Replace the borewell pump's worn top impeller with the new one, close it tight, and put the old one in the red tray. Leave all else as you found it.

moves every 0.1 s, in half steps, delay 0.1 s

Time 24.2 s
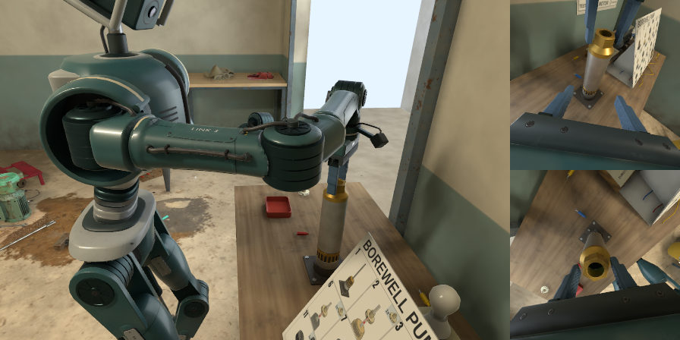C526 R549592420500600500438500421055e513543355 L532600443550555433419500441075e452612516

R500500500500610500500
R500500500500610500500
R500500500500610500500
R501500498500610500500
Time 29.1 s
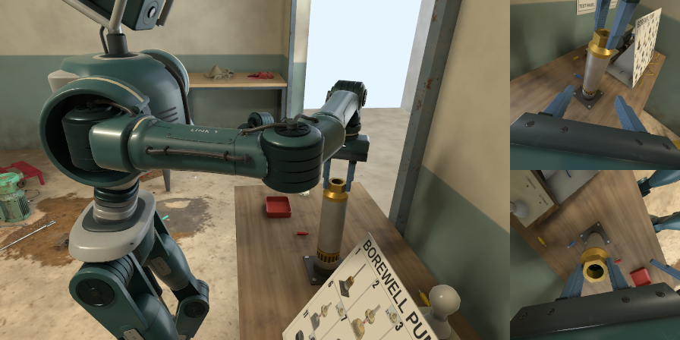C526 R549591419501600500400501507040e513543354 L532600443550555433419500441075e452612515

R500500506502390501500
R500500506502388501500
R498500506500388500500
R498500506499390502500
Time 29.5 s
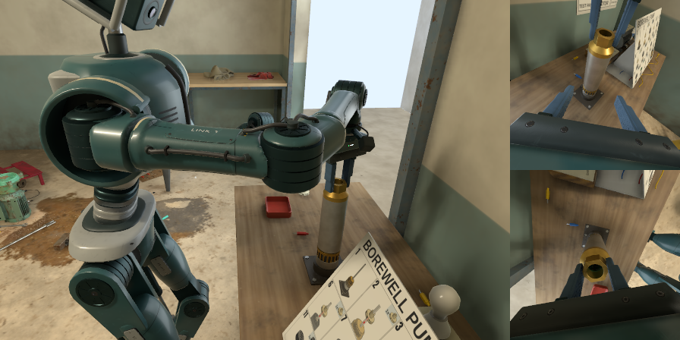C526 R550591419501600500419500441040e513543354 L532600443550555433419500441075e452612515

R498500506499390502500
R496500505499390502500
R496500505499390502500
R497500503499390502500
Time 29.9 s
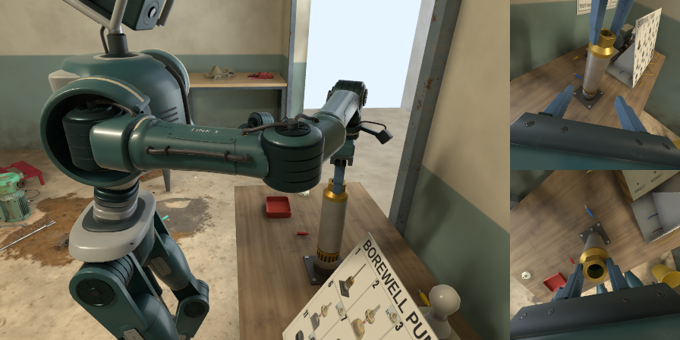C526 R550591420501600500494500400040e513543354 L532600443550555433419500441075e452612515

R497500503499394502500
R497500503499408502500
R497500503499428502500
R497500501499458502500
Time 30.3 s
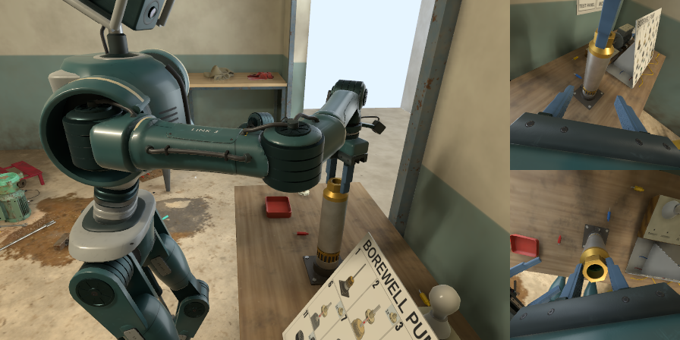C526 R550591420501600500557500418040e513543355 L532600443550555433419500441075e452612515

hold
R497500501
hold
R497500501499500502515
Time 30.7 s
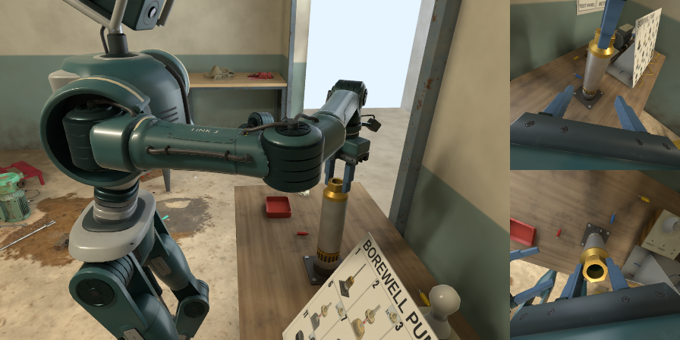C526 R550591420501600500562500422040e513543355 L532600443550555433419500441075e452612515

hold
hold
R500500500500500500500
R500500500500504500500
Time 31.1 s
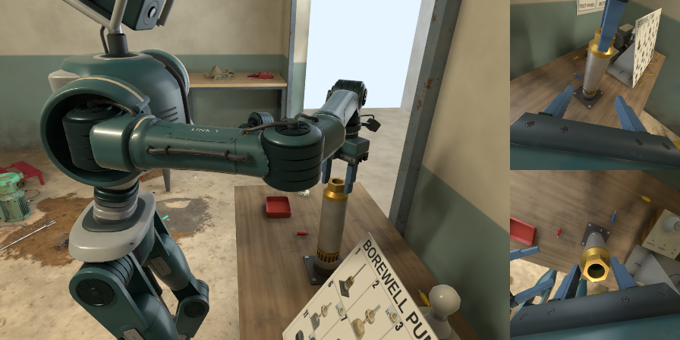C526 R549591420500600500563500422055e513543355 L532600443550555433419500441075e452612515

R500500500500526500500
R501500498500554500500
R500500500500582500500
R500500500500600500500
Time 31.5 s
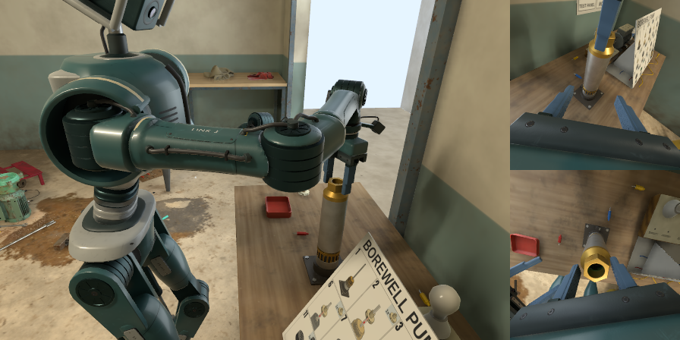C526 R549591420500600500540500408055e513543355 L532600443550555433419500441075e452612515

R500500500500606500500e498492499
R500500500500608500500
R500498500500610500500
R500498500500610500500
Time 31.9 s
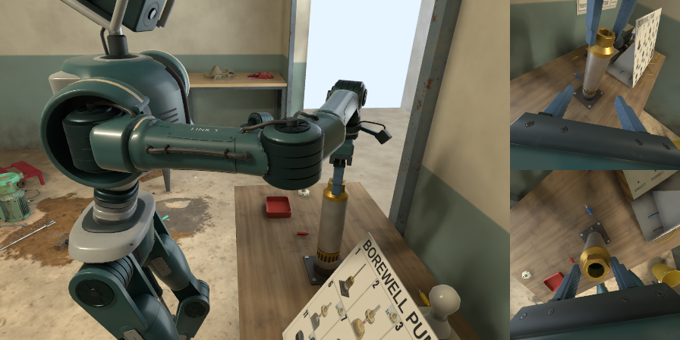C526 R549591420500600500465500406055e513542355 L532600443550555433419500441075e453612515

R500500500500610500500
R500500500500610500500
R500500500500610500500
R500500500500610500500
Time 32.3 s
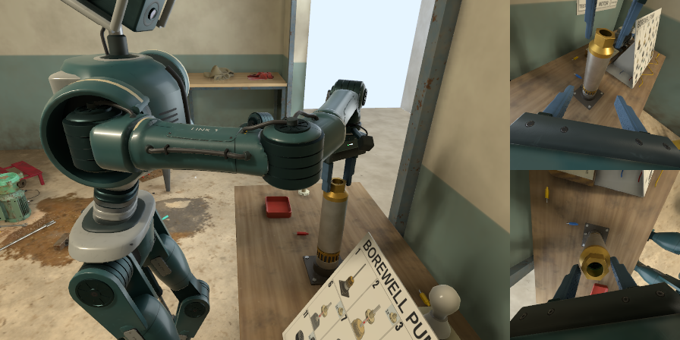C526 R549591420500600500409500460055e513542355 L532600443550555433419500441075e453612515

R500500500500610500500
R500500500500610500500
R500500500500610500500
R500500500500608500500
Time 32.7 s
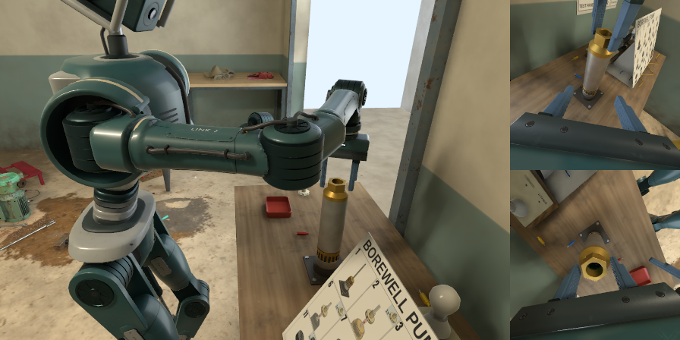C526 R549591420500600500407500537055e513542354 L532600443550555433419500441075e453612515

R500500500500608500500
R500500500499610502500
R500500500499610502500
R499500502500610500500
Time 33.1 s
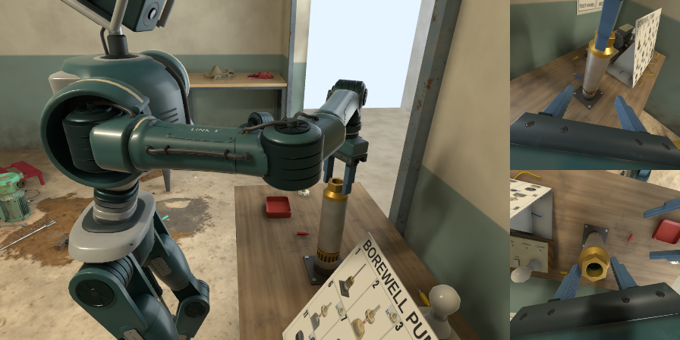C526 R549591420500600500461500592055e513542354 L532600443550555433419500441075e453612515

R500500500498610499500
R500500500498610499500
R500500500500610500500
R500500500500608500500
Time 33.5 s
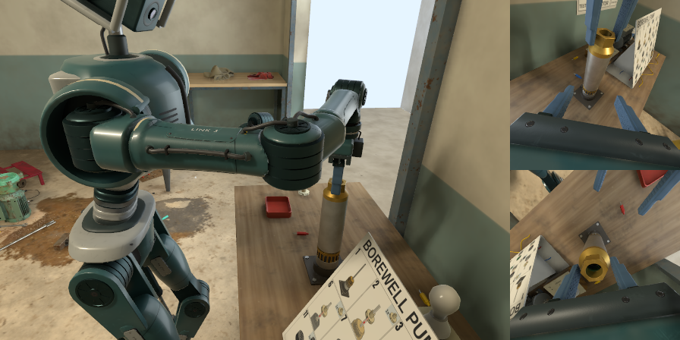C526 R549591420500600500539500592055e513542355 L532600443550555433419500441075e453612515

R500500500500608500500
R500500500500606500500
R500500500500592500500
R500500500499572502500
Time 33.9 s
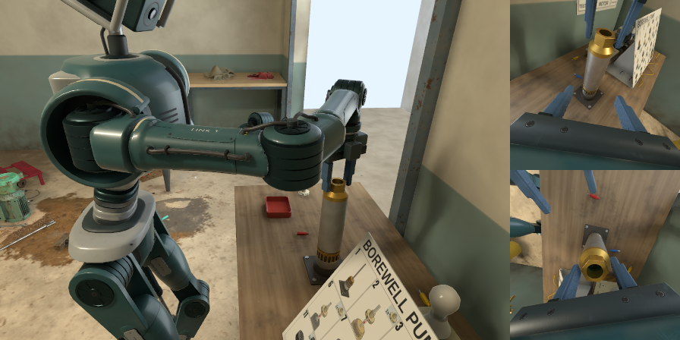C526 R549591420501600500594499533055e513542354 L532600443550555433419500441075e453612515

R500502500499542502500
R500502500500516500500
hold
R500500500500500500460
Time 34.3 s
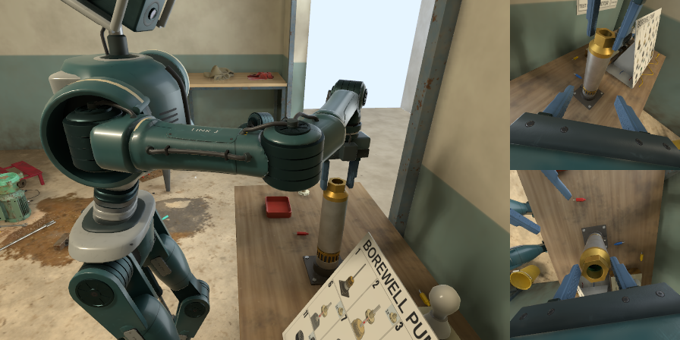C526 R549591420500600500599500515055e513543355 L532600443550555433419500441075e453612515

R500500500500500500460
R500500500500498500460
R500500500500498500460
R500500500500500500490
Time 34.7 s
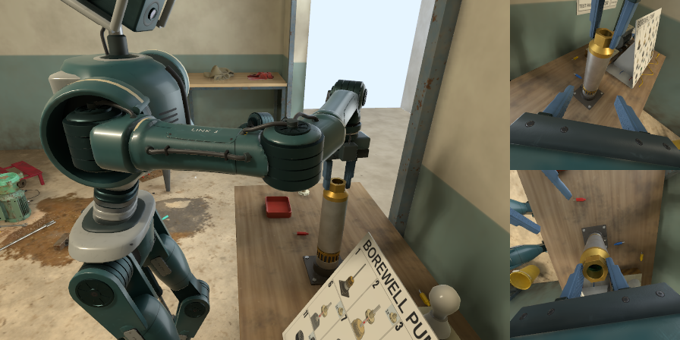C526 R549591420500600500599500515040e513543355 L532600443550555433419500441075e453612515

R500500500500500500490
R500500500500500500490
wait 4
R500498500500474500500
R500498500500444500500
R500498500500418500500
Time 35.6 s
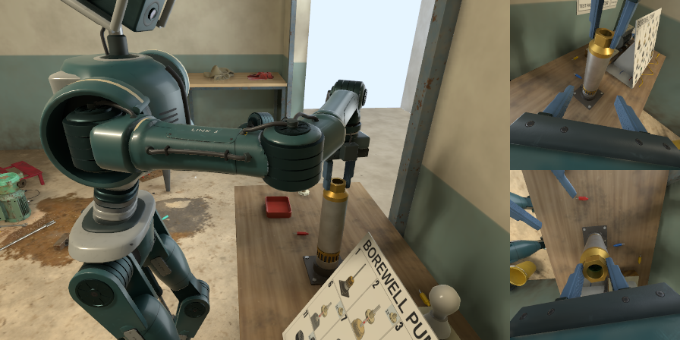C526 R549591420500600500596500527040e513543355 L532600443550555433419500441075e453612515

R500498500500402500500
R502498501500392500500
R502498501500390500500
R502498501500390500500
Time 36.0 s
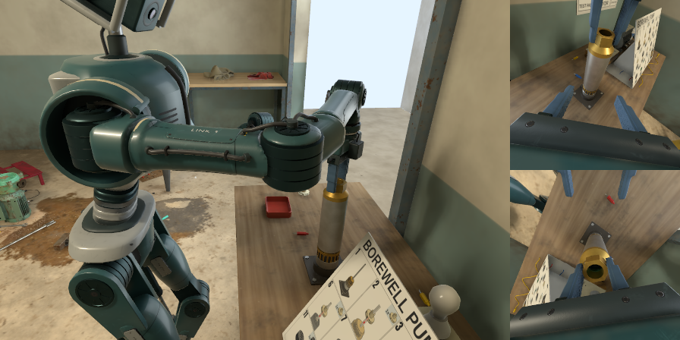C526 R549591420500600500546500589040e513543355 L532600443550555433419500441075e453612515

R502498501502390501500
R504498501502390501500
R503498503502392501500
R503498503500392500500
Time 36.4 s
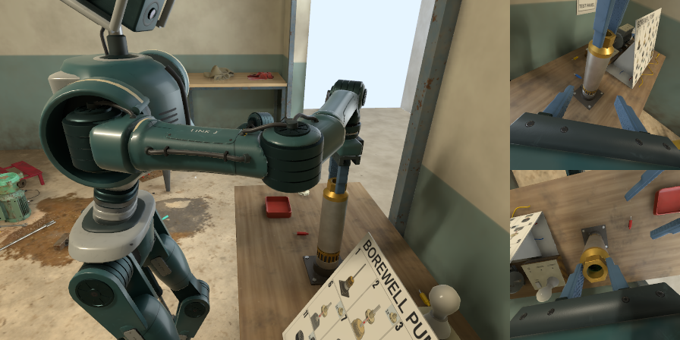C526 R549591419500600500479500598040e513543354 L532600443550555433419500441075e453612515

R502498505502390501500
R502498505502390501500
R502498505502390501500
R502498505502390501500
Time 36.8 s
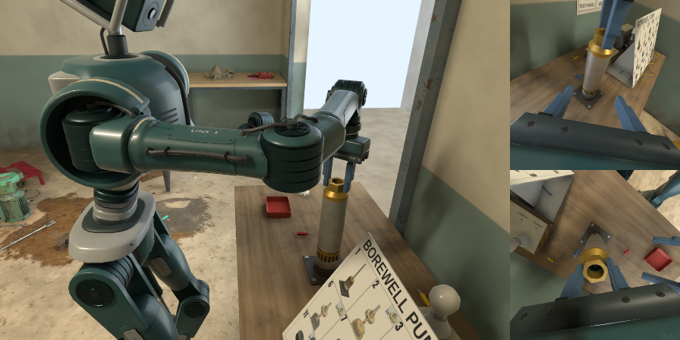C526 R549591419500600499416500554040e513543354 L532600443550555433419500441075e453612515

R502498507502390501500
R500498506502390501500e500494500
R500498506502390501500
R500498506502390501500
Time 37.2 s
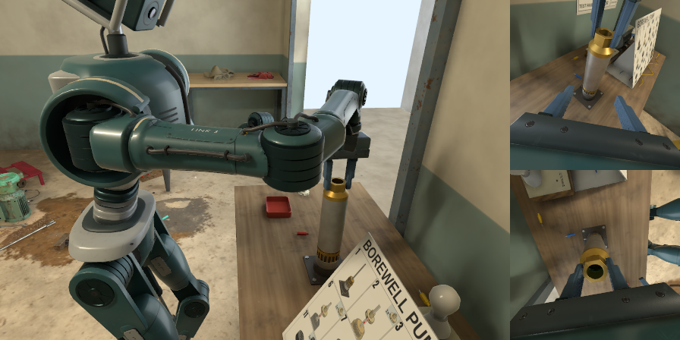C526 R549591419501600499403500478040e513542354 L532600443550555433419500441075e453612515

R498498506501390503500
R498498506501390503500
R498498506501390503500
R496498505501388503500
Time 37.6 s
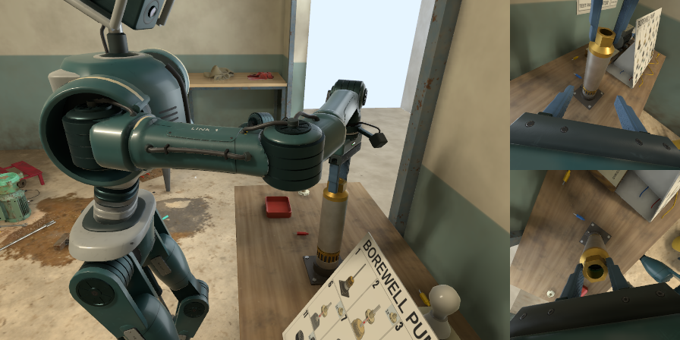C526 R550591419501600500447500415040e513542354 L532600443550555433419500441075e452612515

R496498505501388503500
R496498505501390503500
R497498503499394502500
R497498503499408502500
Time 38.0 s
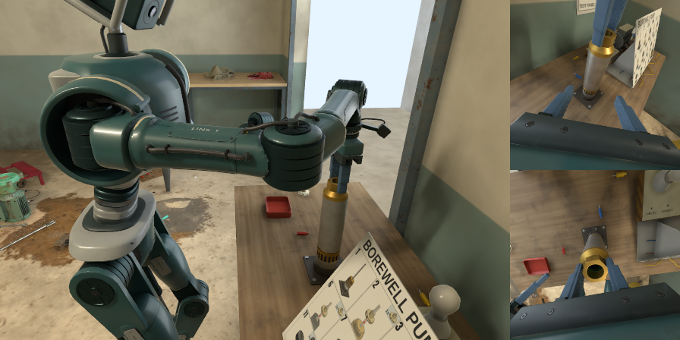C526 R550591420501600500524500403040e513542354 L532600443550555433419500441075e452612515

R495498502499428502500
R496498501499458502500
hold
hold
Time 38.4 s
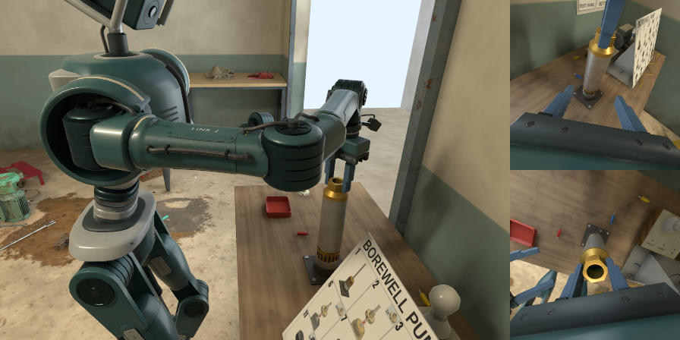C526 R550591420501600500562500422040e513542354 L532600443550555433419500441075e452612515

hold
R500500500500500500500
hold
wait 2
R498500499500500500515
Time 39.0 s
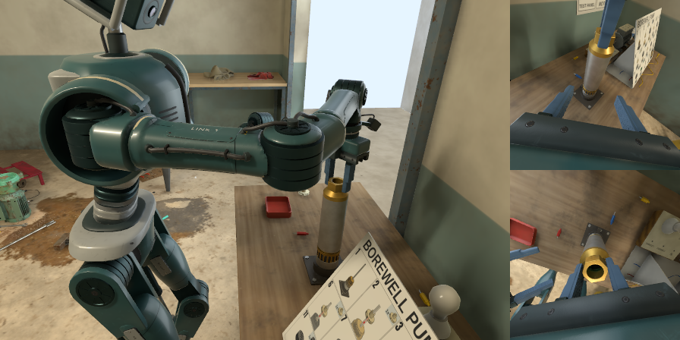C526 R550591420501600500563500422040e513542354 L532600443550555433419500441075e452612515

hold
hold
hold
R500500500499510502500
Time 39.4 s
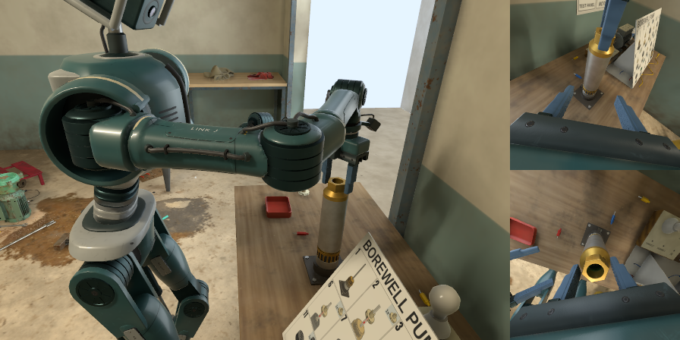C526 R549591420501600500563500422055e513542354 L532600443550555433419500441075e452612515

R497500501499536502500
R497498503500562500500
R497498501500588500500
R500500500500602500500
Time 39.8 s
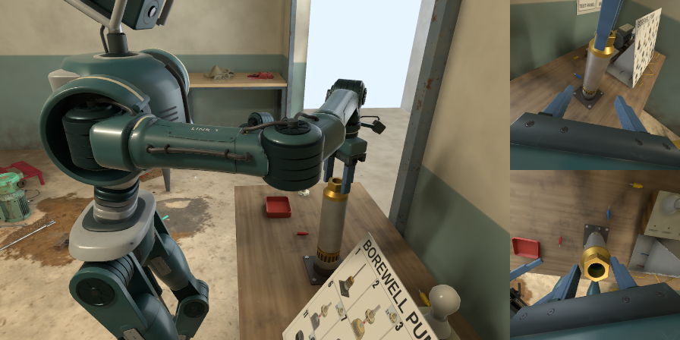C526 R549591420500600500526500404055e513542355 L532600443550555433419500441075e452612515

R501502498500608500500
R500500500500610500500
R500500500500610500500
R500500500500610500500
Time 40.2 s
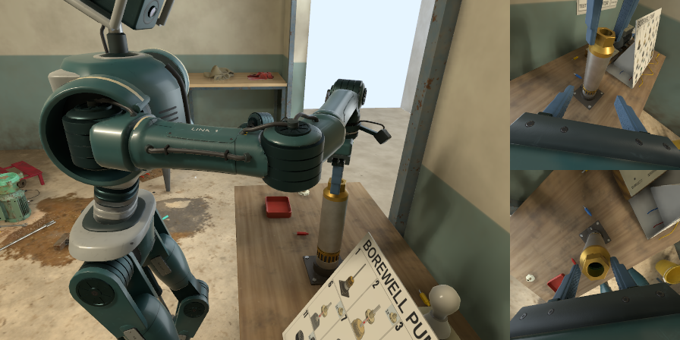C526 R549591420500600500450500413055e513543355 L532600443550555433419500441075e452612515

R500500500500610500500
R500500500500608500500
R500500500500608500500
R500500500500610500500
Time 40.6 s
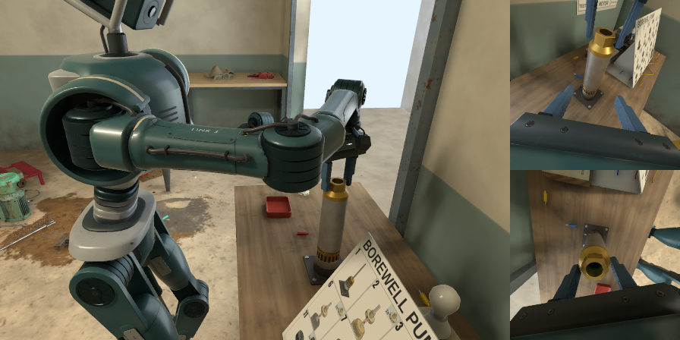C526 R549591420500600500403500474055e513543355 L532600443550555433419500441075e452612515

R500500500500610500500
R500500500500610500500
R500500500500610500500
R500500500500610500500
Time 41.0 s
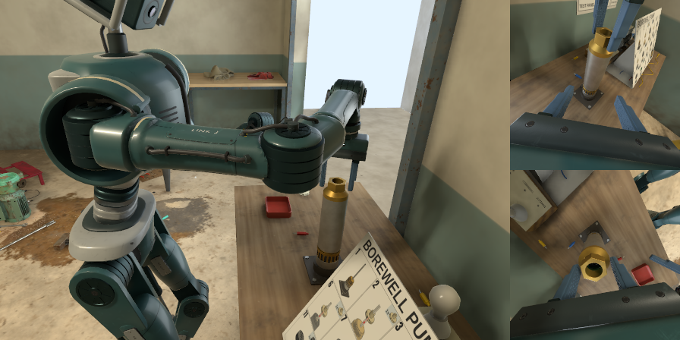C526 R549591420500600500409500542055e513543355 L532600443550555433419500441075e452612515

R500500500500610500500
R500500500500610500500
R500500500500610500500
R500500500500610500500
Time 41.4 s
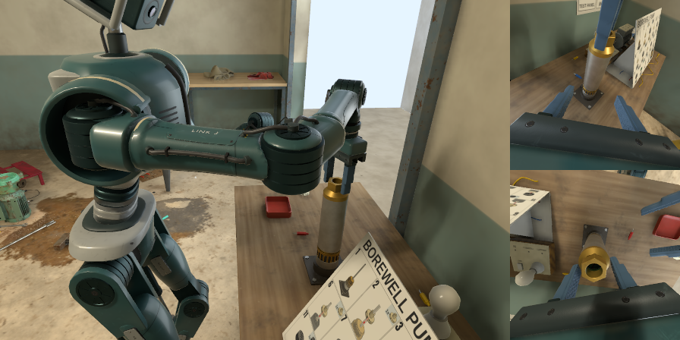C526 R549591420500600500476500597055e513544355 L532600443550555433419500441075e452612515

R500500500499610502500
R500500500499608502500
R499500502500608500500
R500500500498610499500
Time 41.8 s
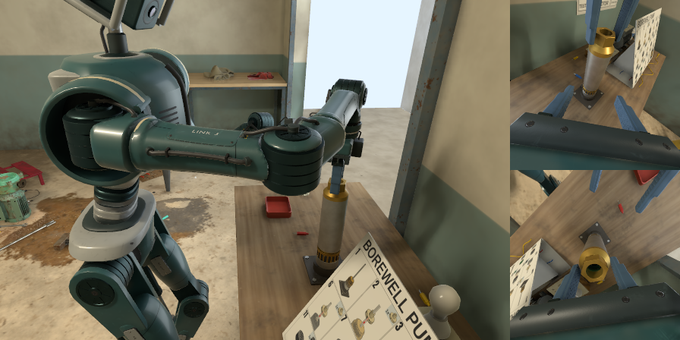C526 R549591420500600500552500585055e513544355 L532600443550555433419500441075e452612515

R500500500500610500500
R500500500500604500500
R500500500500588500500
R500500500500562500500
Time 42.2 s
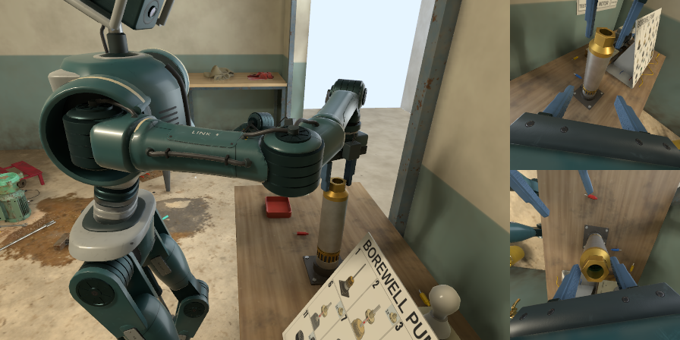C526 R549591420500600500594500535055e513545355 L532600443550555433419500441075e452612515

R500500500500532500500
hold
hold
R500500500500498500460
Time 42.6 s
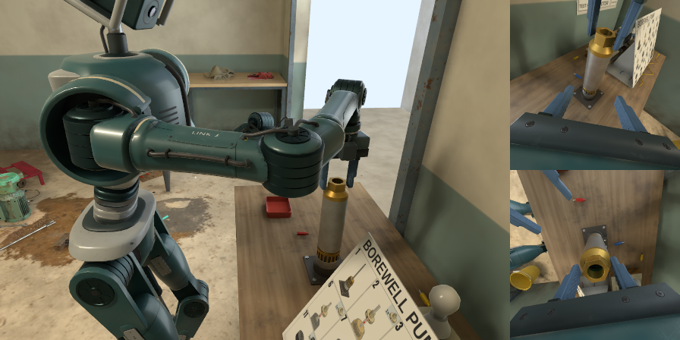C526 R549591420500600500599500514055e513545355 L532600443550555433419500441075e452612515

R500500500500498500460
R500500500500500500460
R500500500500500500460
hold
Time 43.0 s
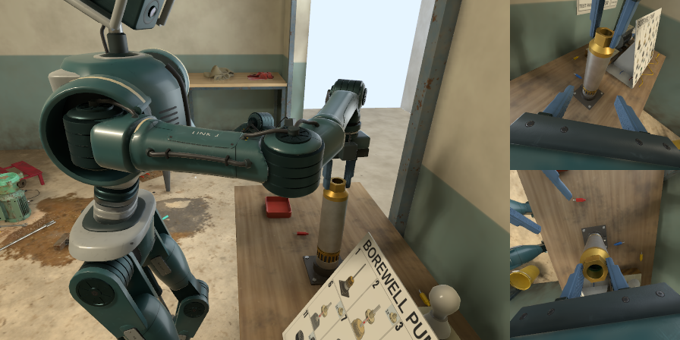C526 R549591420500600500599500515040e513545355 L532600443550555433419500441075e452612515

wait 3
R498500499500474500500
R498498499500444500500
R500498500500416500500
R500498500500400500500
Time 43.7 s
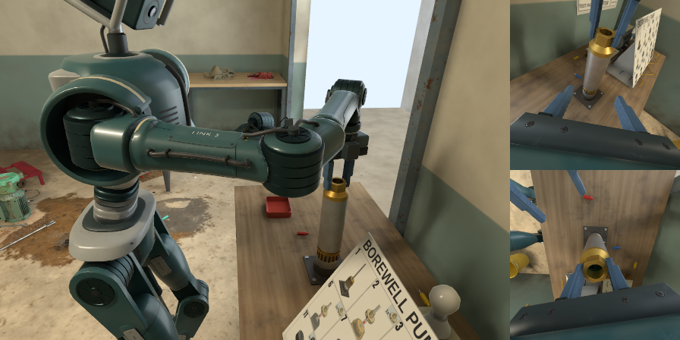C526 R549591420500600500587500549040e513545355 L532600443550555433419500441075e452612515

R500498500500392500500
R502498501500390500500
R502498501500390500500
R502498501500390500500
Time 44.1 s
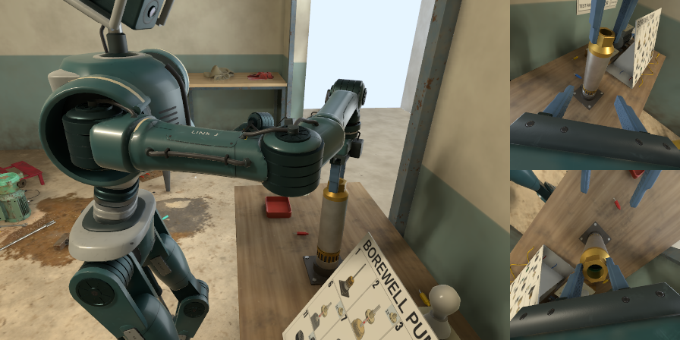C526 R549591420500600500527500596040e513544355 L532600443550555433419500441075e452612515

R501498503500390500500
R503498503500390500500
R502498505500390500500
R502498505500390500500
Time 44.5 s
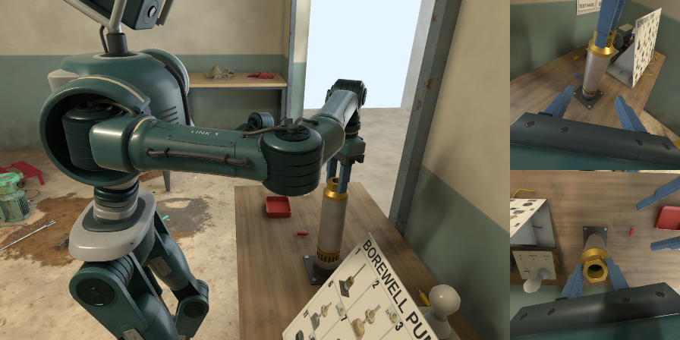C526 R549591419500600500459500591040e513544354 L532600443550555433419500441075e452612515

R502498505502388501500
R502498507502388501500
R500498506502390501500
R500498506502390501500
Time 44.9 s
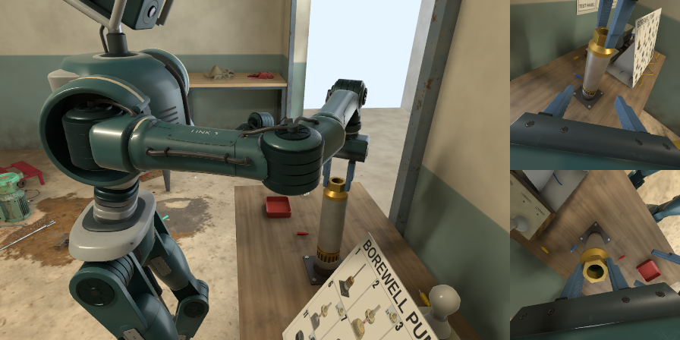C526 R549591419500600499406500535040e513544354 L532600443550555433419500441075e452612515

R499498508502388501500
R499498508502388501500
R497498508502390501500
R497496508501388503500
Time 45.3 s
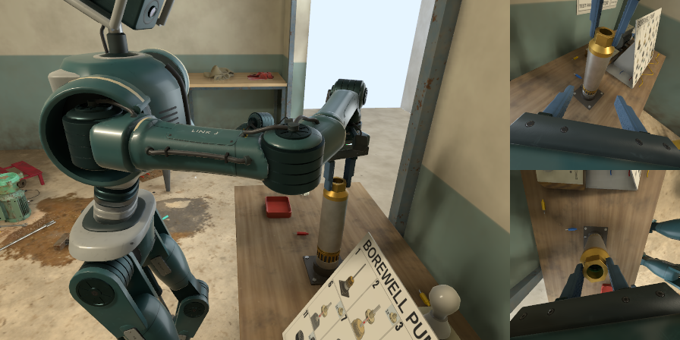C526 R550591419501600499410500457040e513543354 L532600443550555433419500441075e452612515

R495496507501388503500
R495496507501388503500
R495496507501390503500
R494496506501392503500
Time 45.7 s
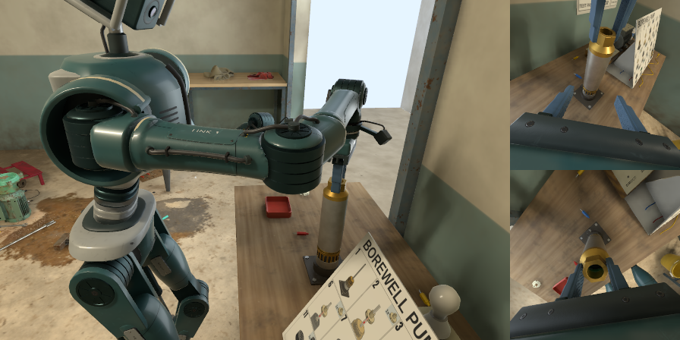C526 R550591419501600500468500405040e513543354 L532600443550555433419500441075e452612515

R494496504501406503500
R494496504499426502500
R495490502499458502500
R497484501
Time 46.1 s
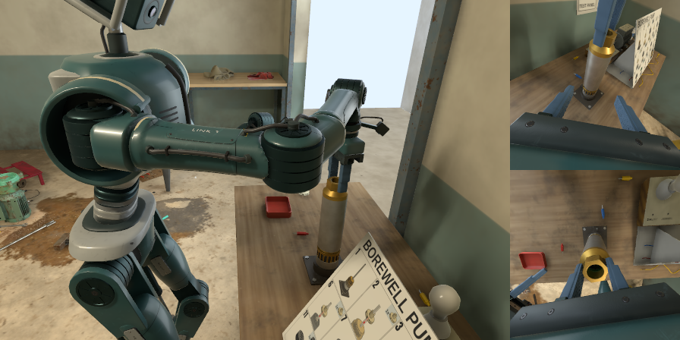C526 R550591420501600500528499404040e513543355 L532600443550555433419500441075e452612515

R497484501
hold
R497490501
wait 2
R497482501
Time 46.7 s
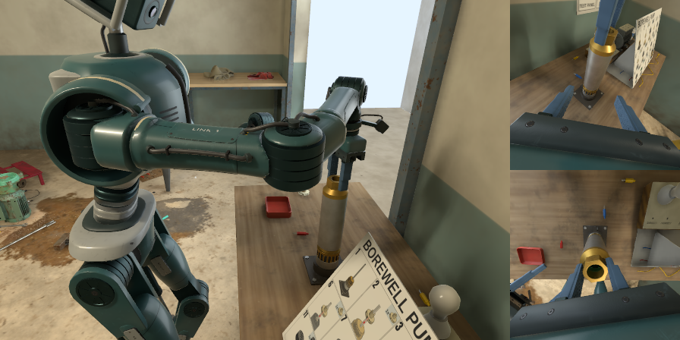C526 R549590420500600500531499405040e513542355 L532600443550555433419500441075e452612515

R497468501
R497448501
R497436501
R498422499
